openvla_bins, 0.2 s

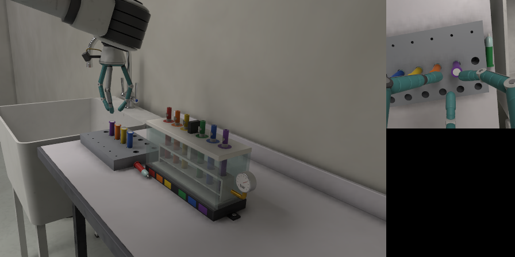R -266 -67 1081, -6 95 30, 3 -30 95, 29, tips 0 -21 199, 18 10 200, -18 11 199. Base. Camera 411, 5 -95 -30

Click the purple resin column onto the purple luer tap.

124 138 134 128 128 128 42 128 128 128 128 128 128 128 128 128 128 128 128
